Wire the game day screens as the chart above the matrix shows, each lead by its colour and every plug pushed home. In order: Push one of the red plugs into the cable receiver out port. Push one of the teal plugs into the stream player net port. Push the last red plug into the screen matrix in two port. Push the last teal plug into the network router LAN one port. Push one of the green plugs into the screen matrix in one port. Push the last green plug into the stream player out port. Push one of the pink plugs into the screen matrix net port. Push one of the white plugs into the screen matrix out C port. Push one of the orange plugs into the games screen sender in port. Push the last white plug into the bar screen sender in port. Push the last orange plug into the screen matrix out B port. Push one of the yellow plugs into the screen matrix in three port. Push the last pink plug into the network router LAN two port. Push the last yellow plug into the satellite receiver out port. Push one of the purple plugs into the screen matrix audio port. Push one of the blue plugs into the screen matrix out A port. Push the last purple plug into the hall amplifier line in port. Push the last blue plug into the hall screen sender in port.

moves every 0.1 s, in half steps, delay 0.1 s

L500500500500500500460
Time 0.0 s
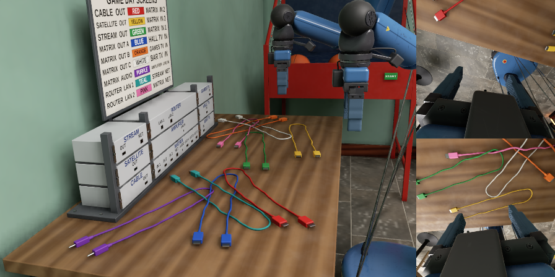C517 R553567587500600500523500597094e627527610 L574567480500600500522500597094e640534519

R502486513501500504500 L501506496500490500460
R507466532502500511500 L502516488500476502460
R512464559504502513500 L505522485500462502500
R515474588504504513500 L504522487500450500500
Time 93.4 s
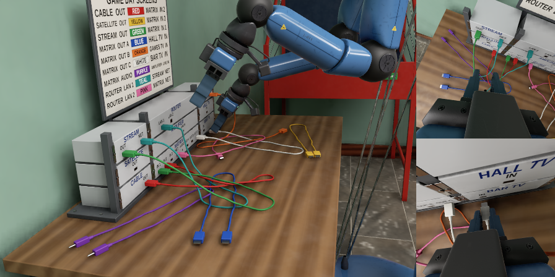C517 R495602604447583517531500595019e602528597 L486549478443582509515500599027e589533492

R479498508
R486498505
R490500503
R488500505500500500500
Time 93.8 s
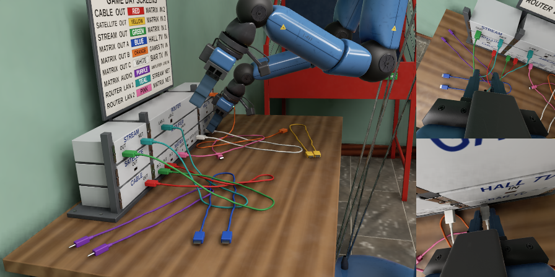C517 R492602605448583517531500595019e598527597 L486549478443582509515500599027e589533492

R485500507
R481500508
R481500508
R479500508
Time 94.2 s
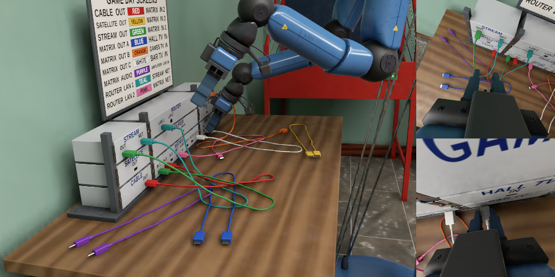C517 R491602606449584516531500595019e596526597 L486549478443582509515500599027e589533492

R475500510
R477498510
hold
R479498508
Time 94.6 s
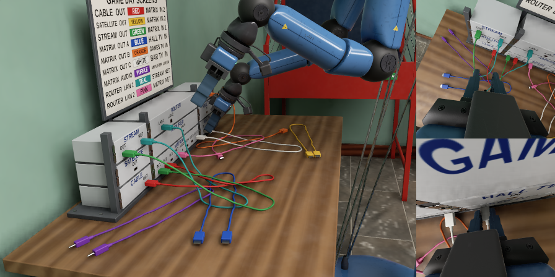C517 R490602606449585516531500595019e594525597 L487548477443582509515500599027e589533492

R490498505
R498498502
R500498502
hold
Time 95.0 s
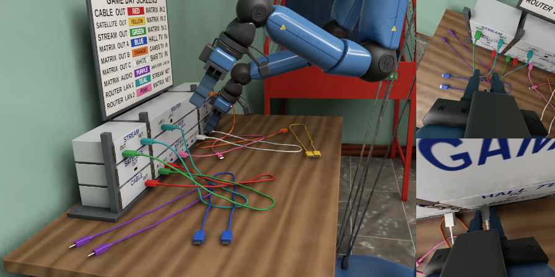C517 R490602606448584517531500595019e596526597 L485549478443582508515500599027e589533492

hold
hold
R502496500502500502500
R504498500502500504500
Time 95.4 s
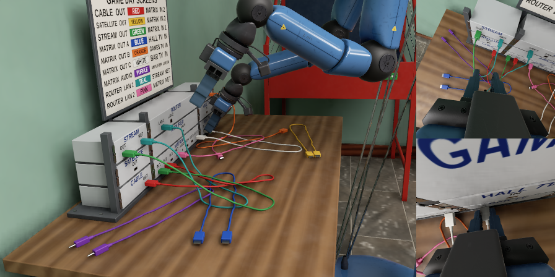C517 R490602606448584517531500595019e596526597 L486549478443582509514500599027e589533492

R506498501
hold
hold
R498496502
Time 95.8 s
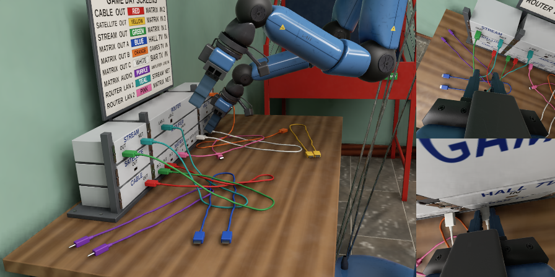C517 R490602606446583517530500595019e597527597 L486549478443582508514500599027e589533492

R492496505
R487498507
R483498507502502500500
R483498507
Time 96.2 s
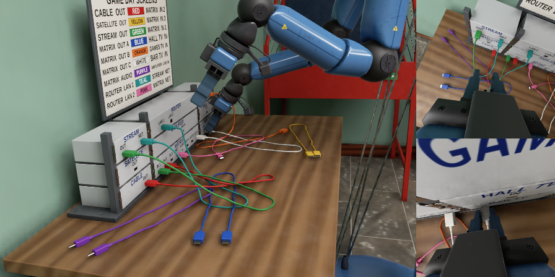C517 R490602606448584517531500595019e596526597 L486548478443582509515500599027e589533492

R485498507
R496498504
R504498500
R506498501
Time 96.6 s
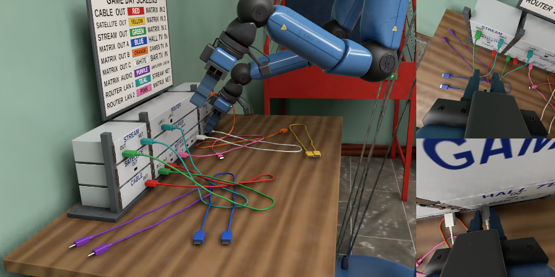C517 R490602606448584517531500595019e597526597 L486549478443582509515500599027e589533492

hold
hold
R504498500500500502513
hold
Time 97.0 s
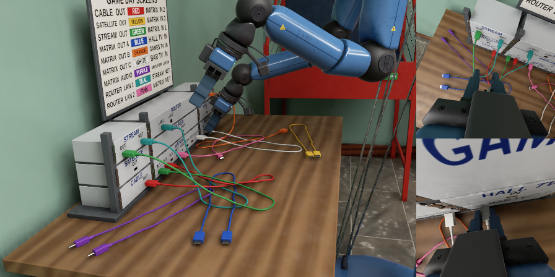C517 R490602606447583517531500595019e597526597 L486549478443582509514500599027e589533492

hold
hold
R504498498 L504502504500500500505
R512492497 L516510527500502500500
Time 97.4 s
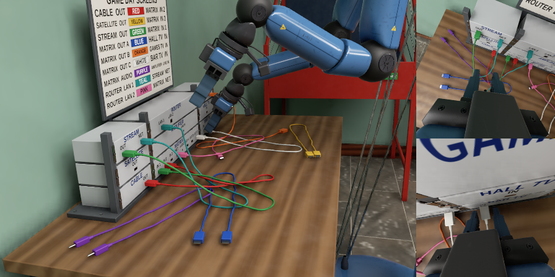C517 R491602606447583517531500595032e598527597 L486549478443582509515500599027e590533493

R523484492 L529520557500506500500
R537474489 L541526580500518500500
R549464488 L548530592498532500500
R564454497500502500500 L552532597498542500500
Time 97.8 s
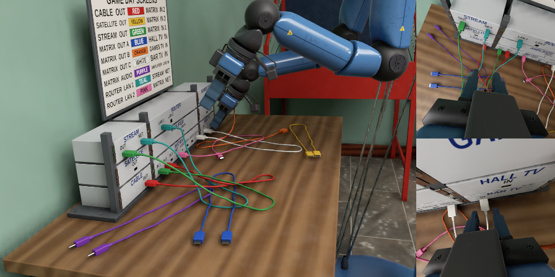C517 R499596604447583517531500595032e608530597 L494555494445582515528501596032e601534495

R573444514 L552534597500546498500
R568444546500504500500 L552534597500552496500
R558450575500506500500 L550534595500556498500
R553452589500506500500 L546534592500556498500
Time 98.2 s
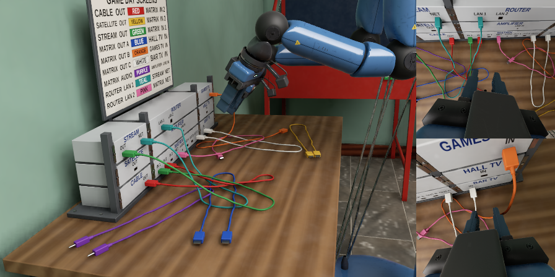C517 R514584613447583519534500594032e624533598 L506562515456583534562501579032e609533495

R552452593502506500500 L545530588500556498500
R552452593502508500500 L545530586500556498500
R552452593500508500500 L543528582498556498500
R552452593500508500500 L541528580498556498500
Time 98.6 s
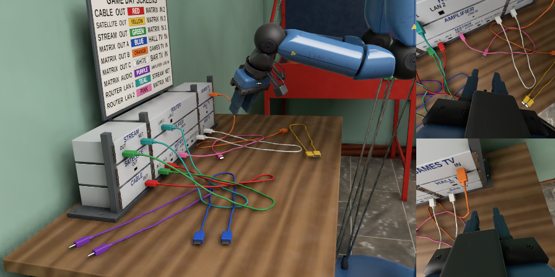C517 R525574633448583521538501592032e632534598 L515569534474584547588501547032e608533494

R550452593502508500500 L541528582498556498500
R550452593502508500500 L541528582498556500500
R552452593502508500500 L541528582500558500500
R552452593500508500500 L543528582500556498500
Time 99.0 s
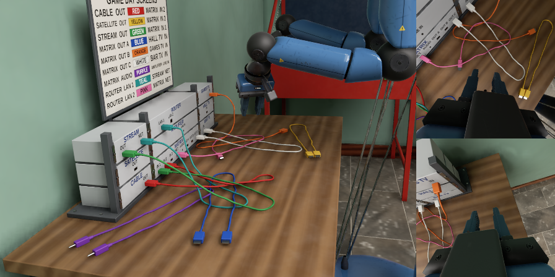C517 R537563652448582524543500590032e633534597 L525576552497585552600501505032e601534494

R550452593500508500500 L543526584498556500500
R549454588502506500500 L545528586498556500500
R545456582502504500500 L547530590498554500500
R538464569 L546532592498552500500
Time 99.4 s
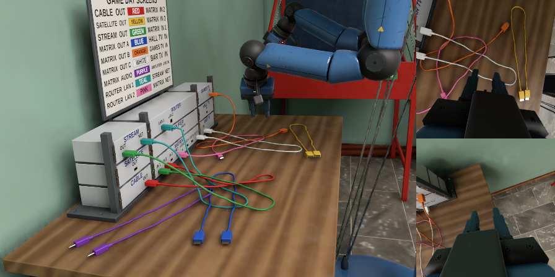C517 R547553671449582527547500588032e629534602 L535582571518586548593500464032e591533500

R529472555 L546532592500550500500
R518484530 L546530592500546500500
L546530592500540502500
L545530586500530502500
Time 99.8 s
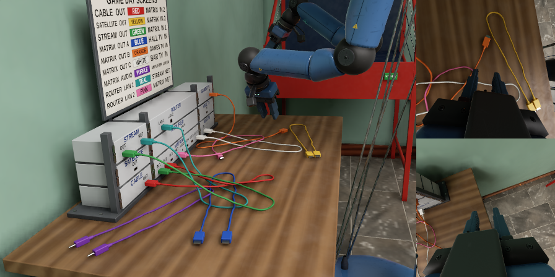C517 R552549679449582527547500588032e627533605 L546590592533587538575500434032e582530513

L540532576500522500500
L529538557
L521538538
L510524519
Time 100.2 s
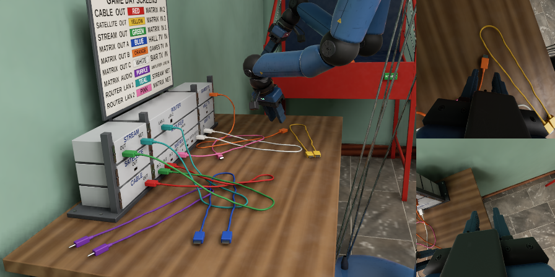C517 R552549679449582527547500588032e627533605 L553598605537587534568500427032e578527523

hold
hold
hold
hold
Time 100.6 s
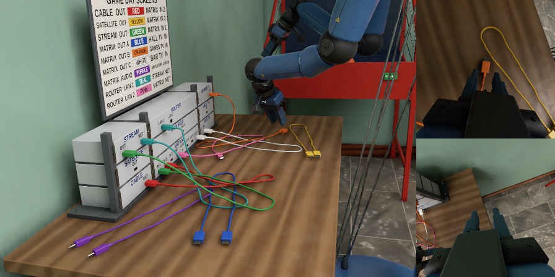C517 R552549679449582527547500588032e627533605 L553599605537587534569500427032e578527524

hold
hold
L500498502
hold
hold
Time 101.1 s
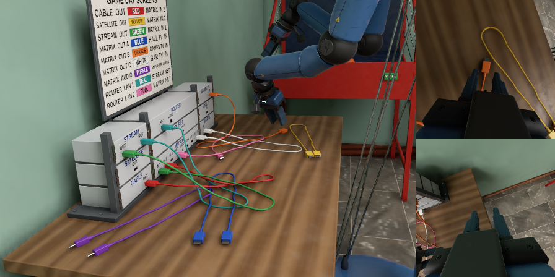C517 R552549679449582527547500588032e627533605 L553599606536587534569500427032e578526524

hold
L509516507500498500500
L517530513500496500500
L519532514
L513526511
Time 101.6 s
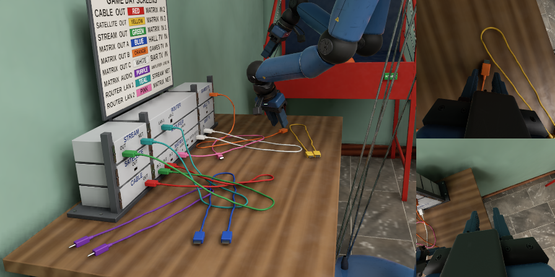C517 R552549679449582527547500588032e627533605 L555603608536587535570500428032e578526526

L509520507
L506512504500500500468
L502506502
hold
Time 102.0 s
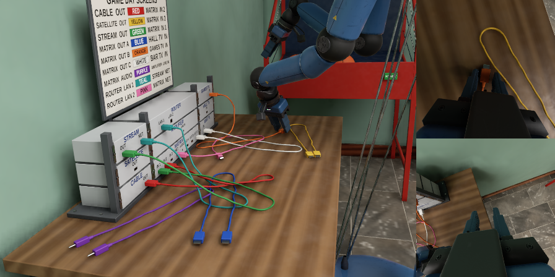C517 R552549679449582527547500588032e627533605 L557607609536586535570500429032e577525528

hold
hold
hold
hold
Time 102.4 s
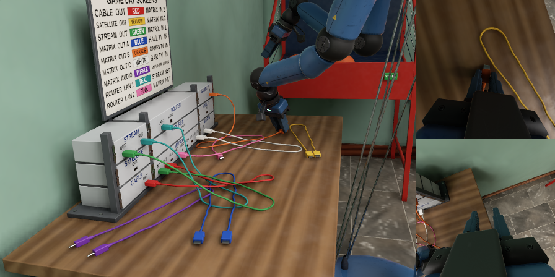C517 R552549679449582527547500588032e627533605 L557607609536586535570500429019e577525528

hold
hold
hold
L502500498
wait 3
L496466498500492500500
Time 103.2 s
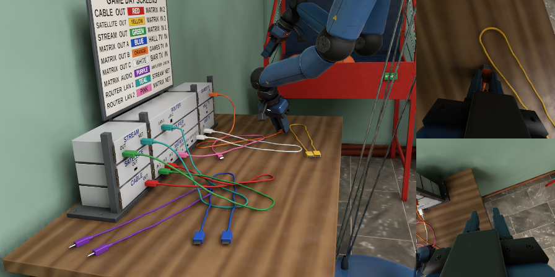C517 R552549679449582527547500588032e627533605 L557607609536586535570500429019e577525527

L487434493500482500500
L464430479500466500500
L443442465500450500500
L435458460502442500500
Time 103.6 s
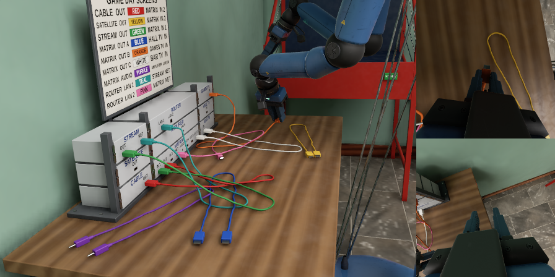C517 R552549679449582527547500588032e627533605 L550594605526587543585500448019e582530517

L433472460502442500500
L435482462500442500500
L437488465500442500500
L441492467500442500500
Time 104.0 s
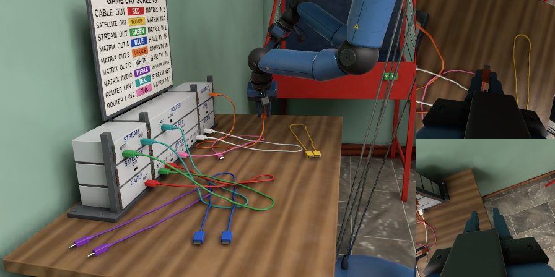C517 R552549679449582527547500588032e627533605 L536589596505586550599500490019e587532508

L443494467500442500500
L445498467500442500500
L443500465500442502500
L443502465500442502500
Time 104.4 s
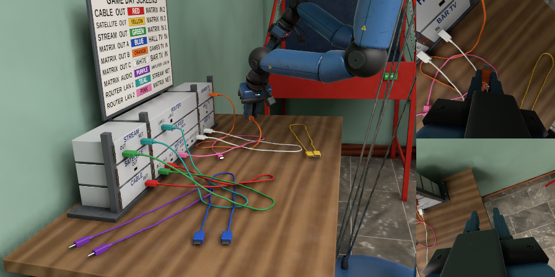C517 R552549679449582527547500588032e627533605 L523588589483586548594500534019e590533505

L443502467502442502500
L441506465502442500500
L439510463500442500500
L435516462500442502500
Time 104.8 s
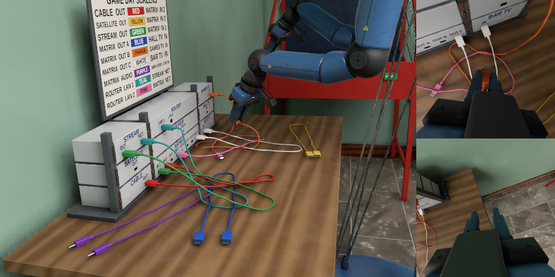C517 R552549679449582527547500588032e627533605 L510590581464586536570500571019e589533505

L431524462500444502500
L427534466500446500500
L424540475500452500500
L430540492500470500500
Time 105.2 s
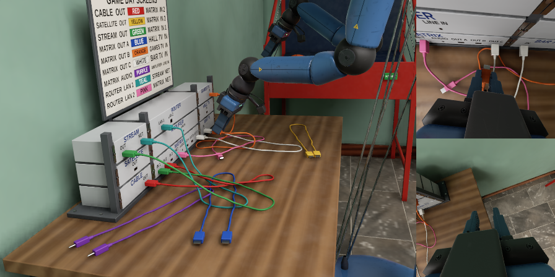C517 R552549679449582527547500588032e627533605 L494597574452586519537500593019e581530511

L445534505500486500500
L471518508
L492504503
hold
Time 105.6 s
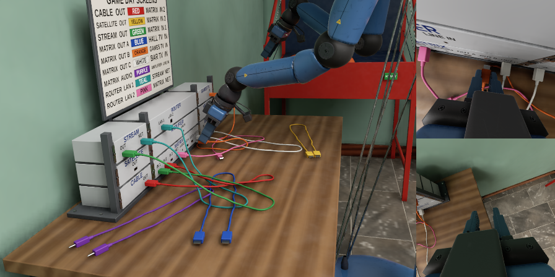C517 R551549679449582527547500588032e627533605 L486602575451586516531500595019e574527516

hold
hold
hold
R500500502
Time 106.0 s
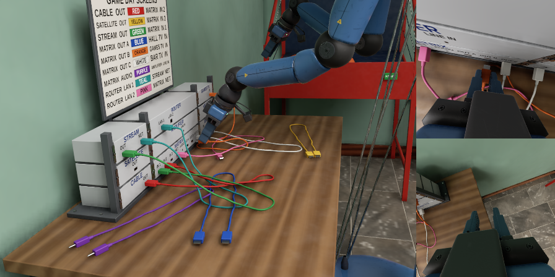C517 R552549679449582527547500588032e627533605 L486602575451586516531500595019e573527516

L500500502
hold
hold
hold
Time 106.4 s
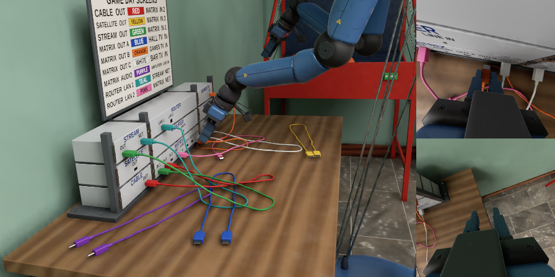C517 R552549679449582527547500588032e627533605 L486602575451586516531500595019e573527517

L492500501
L482500502498500500500
L482500502
L488500503
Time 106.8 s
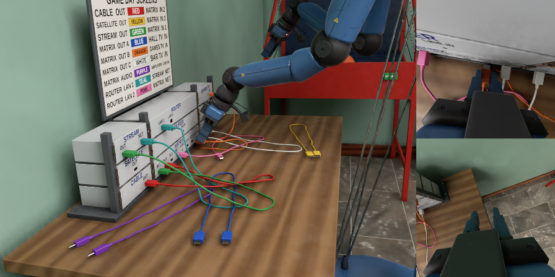C517 R552549679449582527547500588032e627533605 L483602575451586515531500595019e571526518

L490500503
L490500503
L490500503
L488500505
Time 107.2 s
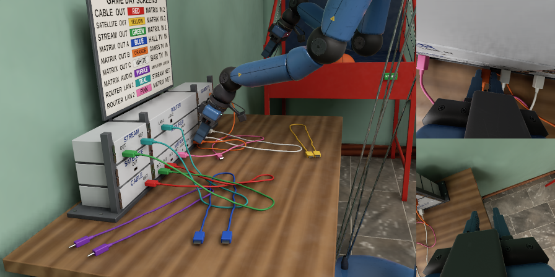C517 R552549679449582527547500588032e627533605 L482602576451586515531501595019e569525520

L484500505
L481500506
L479500506
L477500508
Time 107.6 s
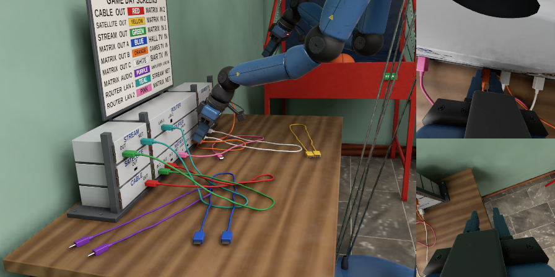C517 R552549679449582527547500588032e627533605 L480602576452586515531501595019e567524521

hold
L488500505
L496500502
L504500498
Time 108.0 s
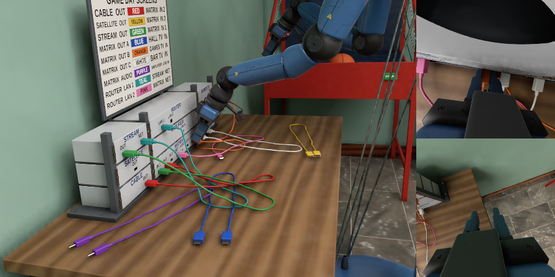C517 R552549679449582527547500588032e627533605 L480602576452586515531501595019e567524521

L506498499
L506498499
hold
hold
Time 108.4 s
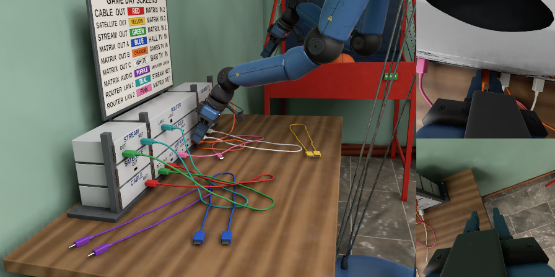C517 R551549679449582527547500588032e626533606 L480602576451586515531500595019e568525520

L506498499500502500513
hold
hold
hold
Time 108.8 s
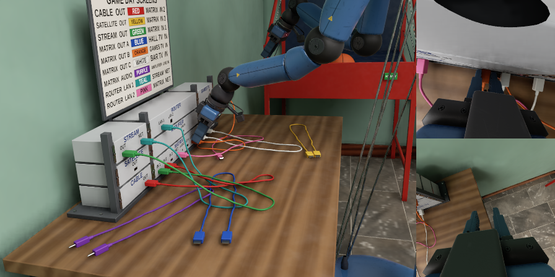C517 R551549679449582527547500588032e627533606 L481602576451586516531501595032e569525520

hold
hold
R499500494 L500500500
R503498464500496500500 L508494497
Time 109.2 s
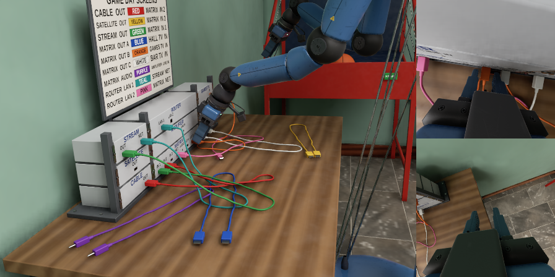C517 R552549678449582527547500588032e627533605 L481602576451586516531501595032e569525519

R508496430500490500500 L521484494
R512492403500474502500 L535472487
R514490387502460504500 L548462480
R514490383502450504500 L553450468500498502500
